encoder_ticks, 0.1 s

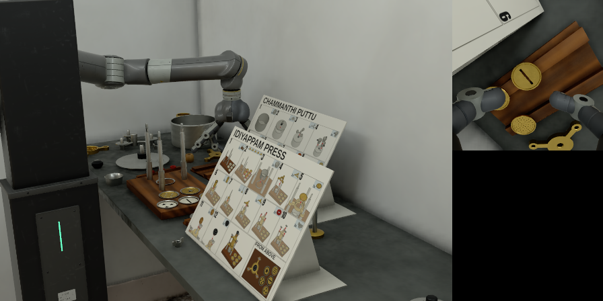R joints 50 108 -96 83 71 115 139, 40 -629 855, 0 -1 -100, 62 79 0, 52, tips 0 -39 161, 30 124 157, 0 37 163, -30 123 159. Torso joints 845. Base. Camera -1656 331 1437, 84 -46 -29, -49 -87 -3
2614,3275,950,2995,2853,3359,3625,52,0,-39,161,30,124,157,0,37,163,-30,123,159,845,0,0,2048

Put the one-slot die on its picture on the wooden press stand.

2613,3281,952,2994,2861,3354,3629,52,0,-39,160,30,124,157,0,37,163,-30,126,155,845,0,0,2048
